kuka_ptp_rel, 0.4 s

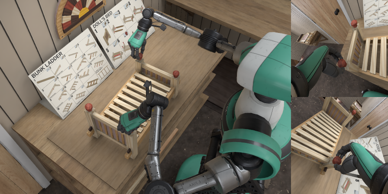R joints 64 33 -32 45 80 -91 -76, 591 -306 222, 0 0 -100, 26 97 0, 25, tips 16 25 124, 24 66 125, 6 65 125, -10 43 56, -22 42 51. L joints 80 47 -77 122 48 -106 97, 450 150 287, 1 0 -100, -86 -51 -1, 25, tips 14 -25 124, 24 -65 125, 6 -64 125, -10 -43 56, -22 -42 51. Torso joints 372. Base. Camera 184 659 1320, 21 -54 -82, -93 -36 0

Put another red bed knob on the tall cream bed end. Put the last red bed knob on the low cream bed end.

R: PTP_REL {A1 -0.22, A2 -0.31, A3 -0.01, A4 -0.90, A5 -0.15, A6 0.51, A7 -0.82}
R: GRIP(10.0)
L: PTP_REL {A1 -0.63, A2 -0.10, A3 -0.44, A4 -0.12, A5 -0.79, A6 0.45, A7 0.26}
L: GRIP(9.5)
L: SET_thumb({thumb_x 1.2, thumb_y -1.2, thumb_z 0.0})
